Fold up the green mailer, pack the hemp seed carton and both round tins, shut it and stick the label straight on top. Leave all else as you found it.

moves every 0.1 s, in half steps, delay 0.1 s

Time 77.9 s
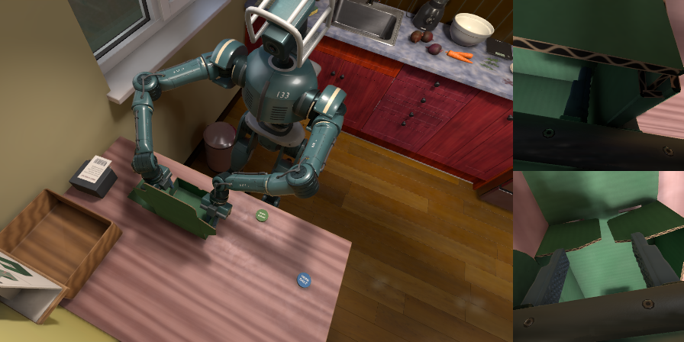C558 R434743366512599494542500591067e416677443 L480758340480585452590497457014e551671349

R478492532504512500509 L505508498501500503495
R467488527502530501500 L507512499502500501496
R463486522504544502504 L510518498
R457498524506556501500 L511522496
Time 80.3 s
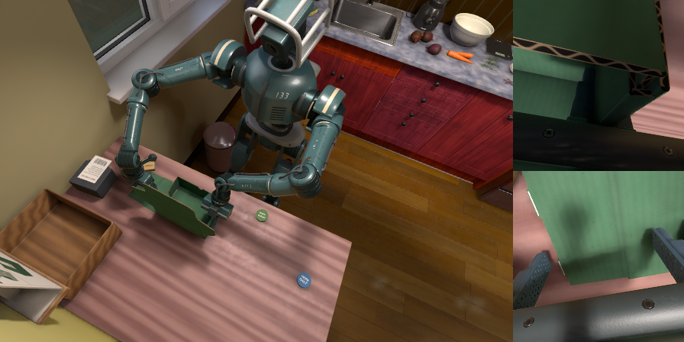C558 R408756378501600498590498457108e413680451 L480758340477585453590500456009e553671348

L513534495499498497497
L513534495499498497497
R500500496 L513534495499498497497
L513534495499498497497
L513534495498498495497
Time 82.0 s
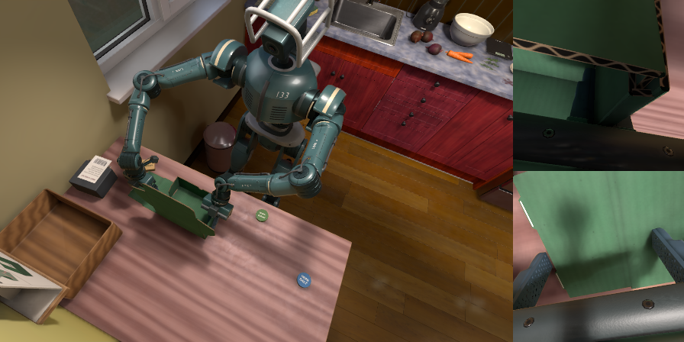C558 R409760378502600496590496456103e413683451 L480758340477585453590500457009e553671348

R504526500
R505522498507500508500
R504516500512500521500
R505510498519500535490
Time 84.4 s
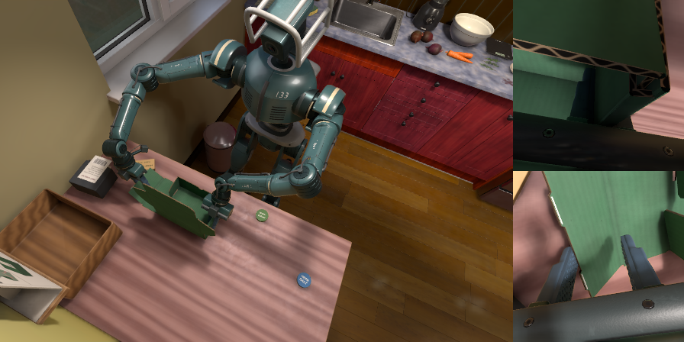C558 R408748379521597488587476456041e410680458 L480758340477585453590500457009e553671348

R519504489
R507502495501500498480
hold
R502502496502500501484
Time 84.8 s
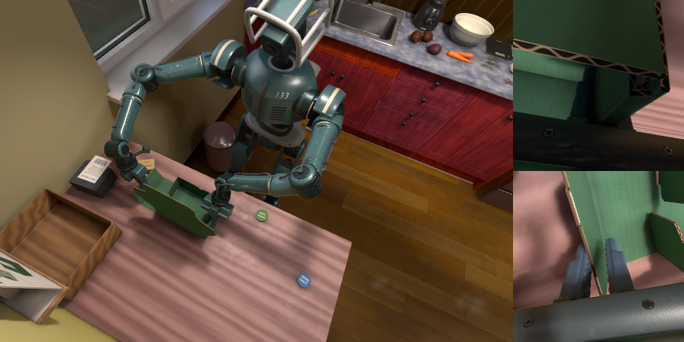C558 R411748378522597487587474457012e410680457 L480758340477585453590500457009e553671348

hold
R498504499
R498504499502500501500
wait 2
R502504496506500510500
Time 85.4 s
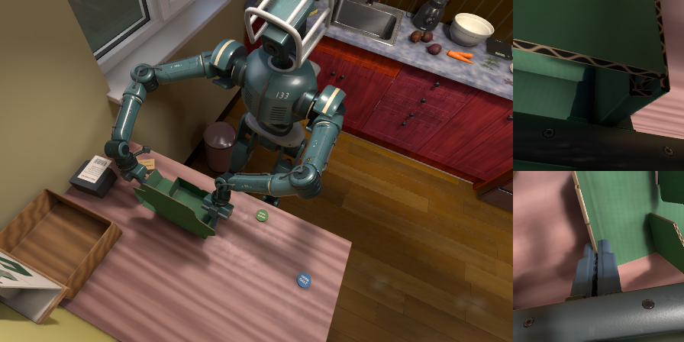C558 R411747378522597488587475457002e410680457 L480758340477585453590500457009e553671348

R507504495510500520500
R512504493519500535500
R519504489525500550500
R521506488529500556500
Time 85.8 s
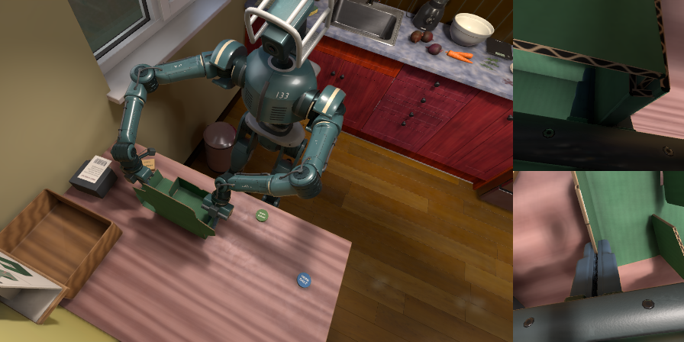C558 R413747377507600495589492456002e411677453 L480758340477585453590500457009e553671348

R519506487531500557500e546480409
R518500486527500551500
R517488488521500539500
R514468489511500519500
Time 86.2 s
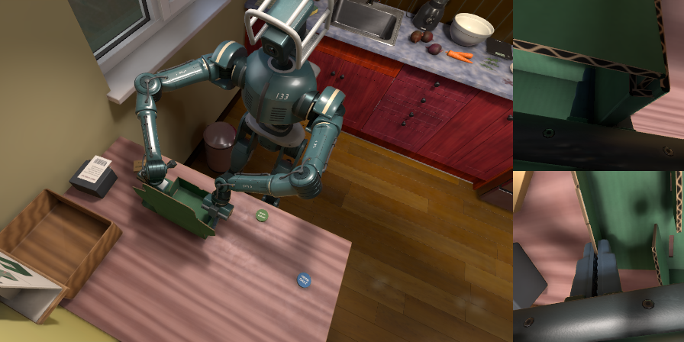C558 R418748374466593515583537459002e420673435 L480758340477585453590500457009e554671348

R514454489
R523452484
R532456480
R537466478
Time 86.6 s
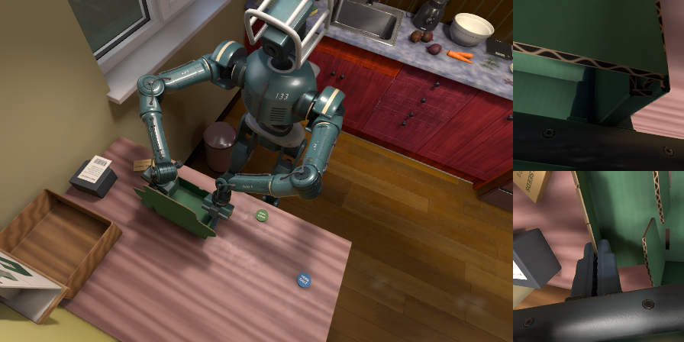C558 R422739373458588520579547461002e424669431 L480758340476585453590501456009e554671348

R534478481499502493514
R514498489493502481500
R494514499487500472528e469500536
R481520507485500466500
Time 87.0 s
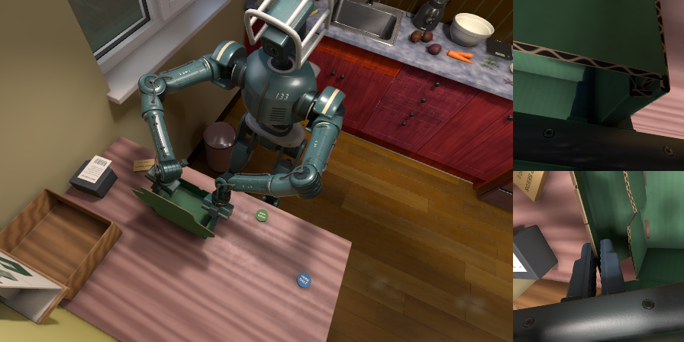C558 R428733370462591518581542459011e425667429 L480758340477585453590500457009e554671348

R481520507483500465523
R480520506483500465500
R480520506484500464519
R484524506481500460500
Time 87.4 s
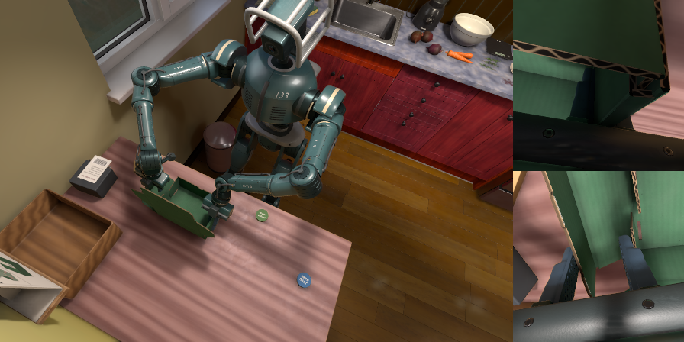C558 R423737372487599505589514456043e416670441 L480758340477585453590500457009e554671348

R487528505479500457519
R488530503480500455500
R490530502478500454519
R494530499476500453500
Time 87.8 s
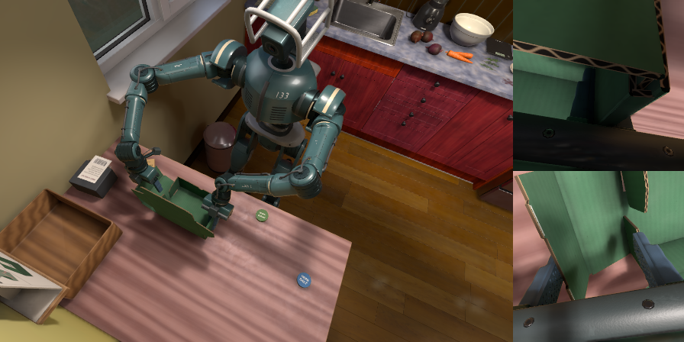C558 R420742373519598490588478457071e411678453 L480758340477585453590500457009e553671348

R499528497477500451518
R504524495478500454500
R511516492480500459509e507540503
R525500485484500468500e505522498
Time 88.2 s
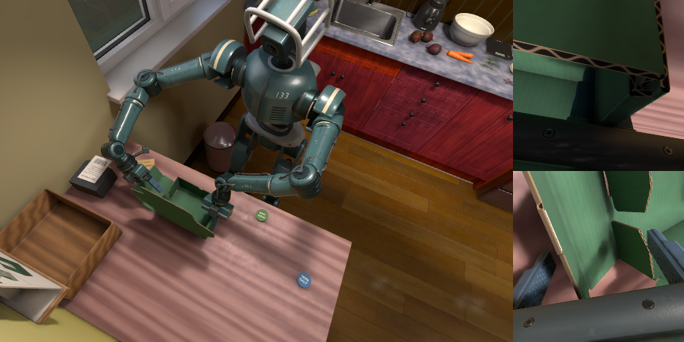C558 R420747374549584475575445463097e411689459 L480758340477585453590500457009e553671348

R536480480489500477500
R535460479490500475500
R527448482486500469494
R531448482480500459500
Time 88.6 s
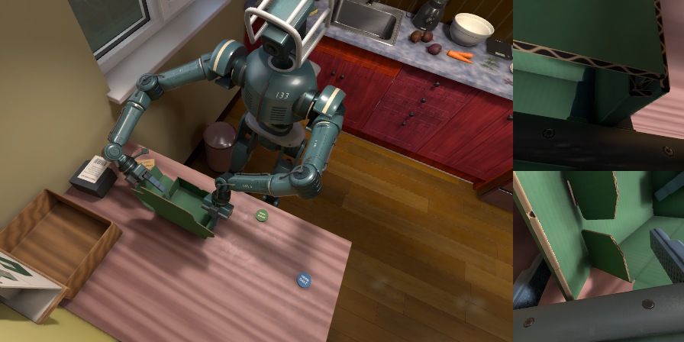C558 R426743370568564465558423472103e412692459 L480758340477585453590500457009e553671348

R534454481478500454488
R528476483484500464500
R519496489490500480486
R508510493
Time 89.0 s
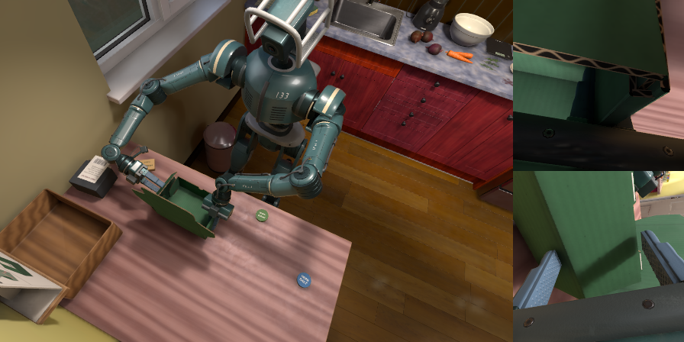C558 R432733367583536458533407485086e414698459 L481758340477585453590501457009e554671348

R500516496500500500485
R496516498504500502500e505510498
R498516499505500504488
R499516497506500510500
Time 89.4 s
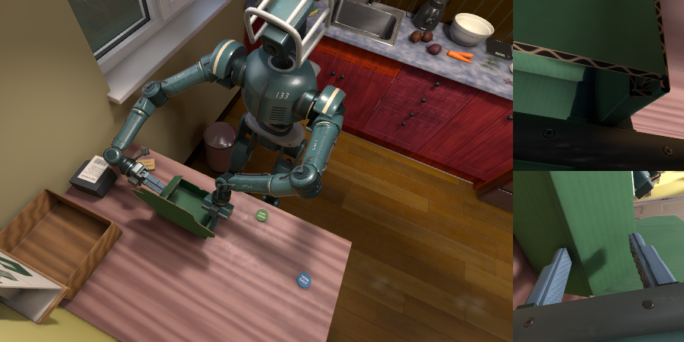C558 R433735367584533457530406486062e415701458 L481758340477585453590500457009e554671348

R500516496509500518500
R506518492519500535500
R511516490526500552500
R511516490531500561500
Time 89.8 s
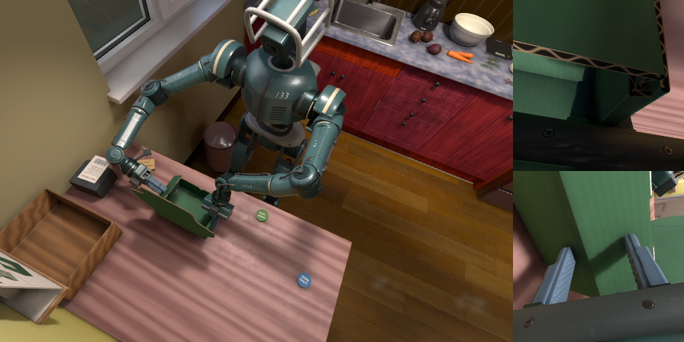C558 R433738367577550461545413478054e414697458 L480758340477585453590500457009e554671348

R508520493532500564500e492438470
R508522493532500564500
R505522494531500561500
R503518493525500550500
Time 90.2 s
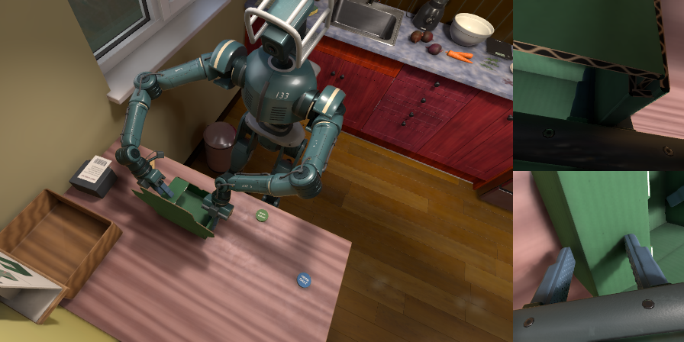C558 R436742366544587477578451462054e412685452 L480758340477585453590500457009e553671348

R501514494519500535500
R500510496511500519500
hold
R499504497
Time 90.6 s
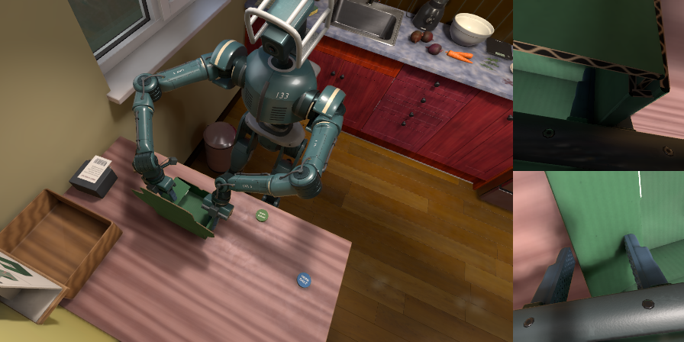C558 R437744365517598490588480457054e416680443 L480758340477585453590500457009e553671348

hold
R499504497499500502497
R499506497497502507500
R495512496491502514492
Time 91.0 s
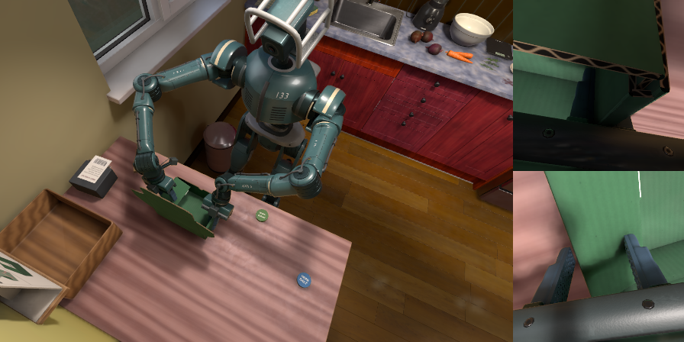C558 R437744365516598490588481456051e416680444 L480758340477585453590500457009e553671348

R492520494483502527500
R489528490474504536492e491494518
R486534487467504537500e491496518
R486540487462502533490e491514523
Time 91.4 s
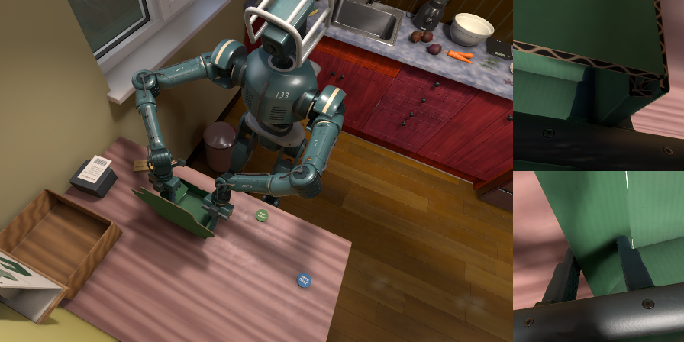C558 R435747365497597477589492456039e414678447 L480758340477585453590500457009e553671348

R486538491468500525500e492526525
R490530493477498516485e495524520
R487528498487500509500e497512512
R485526499497500501490e498510508
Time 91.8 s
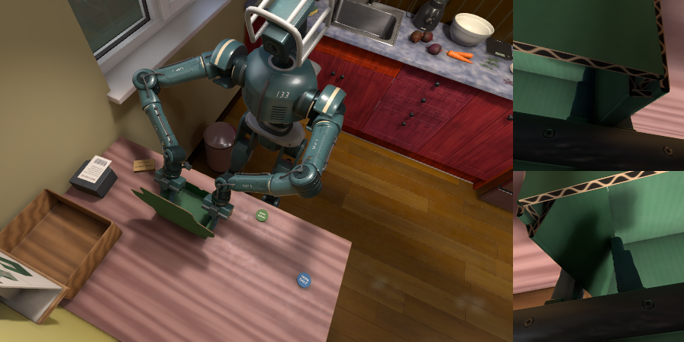C558 R433752364477585453590500456024e412681452 L480758340477585453590500457009e553671348

R485526499503500499490e500512504
R484526501504502500490e501506498
R484530501504502500490e502506496
R484536501504502500490e503514499
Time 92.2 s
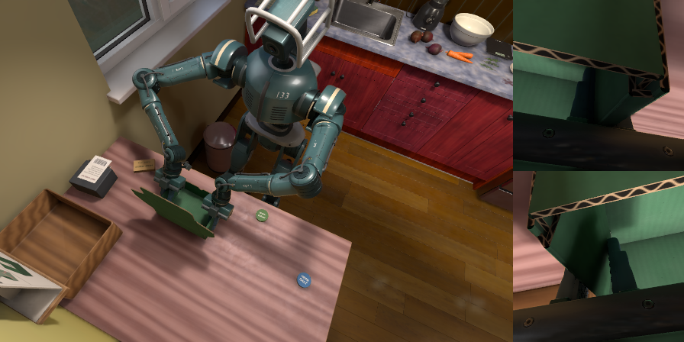C558 R432752364477584451590499457020e412682453 L480758340477585453590500457009e553671348

R482548500e504518495
R481558502e506520492
R484564501e506528496
R486554502e505524498
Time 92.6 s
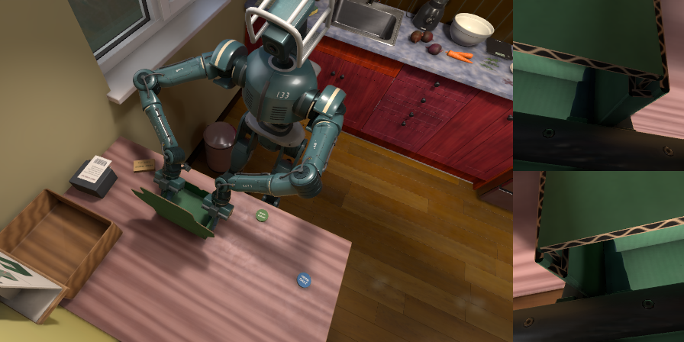C558 R431756364477584451590499456012e412683453 L480758340477585453590500457009e553671348

R497504496501500498500e499498502 L497504496500500500500
R498498495e498496504
Re499500502
hold
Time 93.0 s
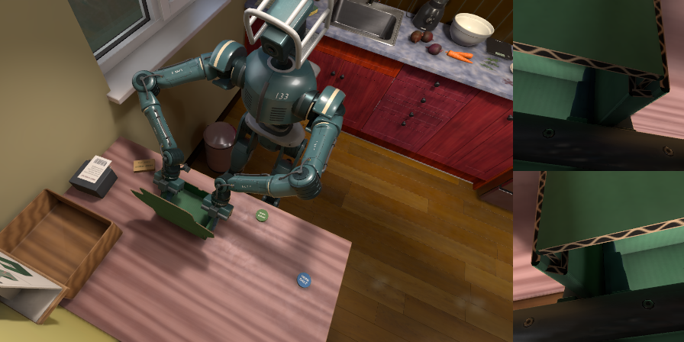C558 R431756364478585453590498456011e412683453 L480758339477585453590500457009e553671348

hold
R499500497498498504500 L501508498503500499500
R498500499499500506500 L503510499503502499500
R498502499501500507500 L505516498504502497500
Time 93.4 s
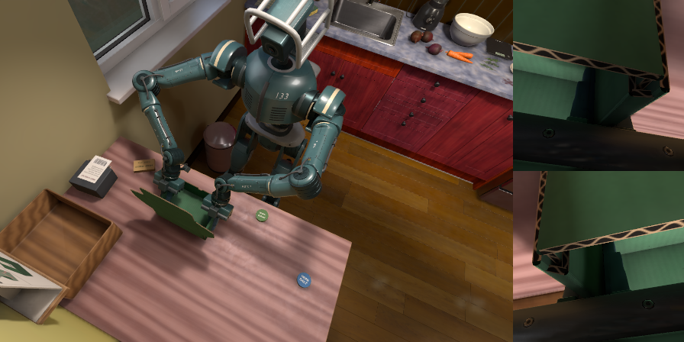C558 R431756364477585453590500456011e412683453 L480758339477585453590500457009e553671348

R496506500502500510500 L509520500504502495500
R494516499 L509522500
R494526499
R492536503
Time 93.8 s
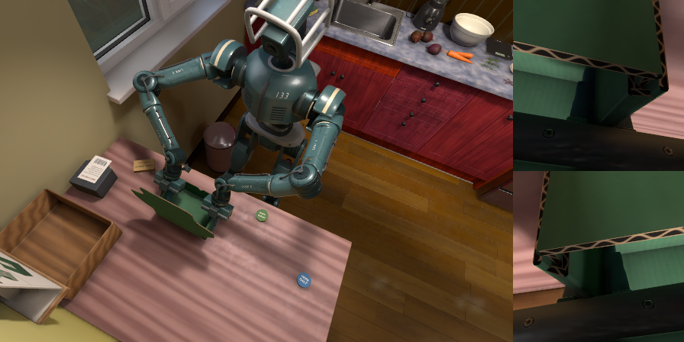C558 R431756364474585453590504456011e413683452 L480758339477585453590500456009e553671348

R489546504
R489548504
R489548504
hold
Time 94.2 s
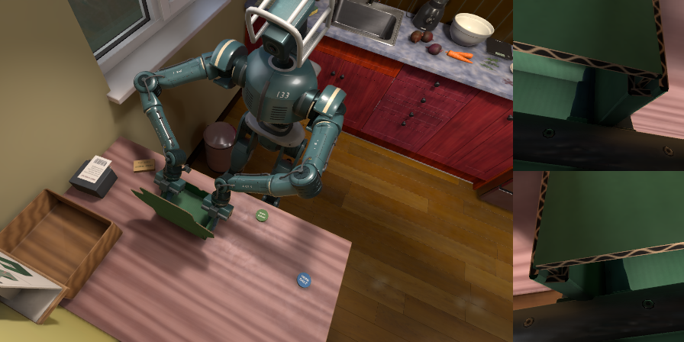C558 R431757364474584453590503456012e413684451 L480758339477585453590500456009e553671348

hold
hold
hold
L510524498503502495500
